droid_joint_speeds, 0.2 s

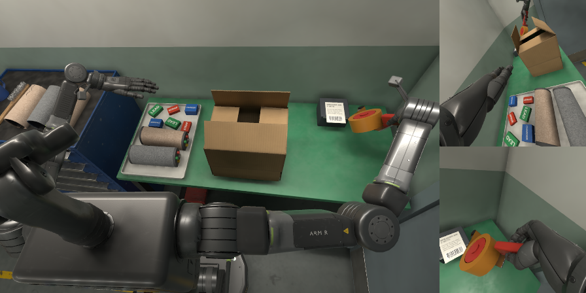R joints 10 75 17 65 55 -66 43, 408 -768 262, 31 13 -94, 41 -91 1, 16, tips 14 29 124, 20 60 125, 4 60 125, -10 42 114, -18 33 94. L joints 62 32 -35 74 93 -86 -45, 544 152 266, -2 -22 -97, -24 95 -21, 29, tips 56 -104 74, 27 -144 97, 5 -153 102, -18 -145 97, -40 -123 85. Torso joints 335. Base. Camera -99 -290 945, 53 12 -84, 3 -99 -12

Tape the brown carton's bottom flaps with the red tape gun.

[0.45, 0.19, -0.38, -0.05, 0.55, -0.13, -0.92, 0.99, 0.000, 0.000, 0.000, 0.000, 0.000, 0.000, 0.000, 0.000, 0.000, 0.000, 0.000, 0.000, 0.000, 0.000, 0.000, 0.11, -0.19, -0.16, 0.21, -0.28, 0.12, 0.68, 0.70, 0.000, 0.000, 0.000, 0.000, 0.000, 0.000, 0.000, 0.000, 0.000, 0.000, 0.000, 0.000, 0.000, 0.000, 0.000, 0.000, 0.000, 0.000, 0.00]
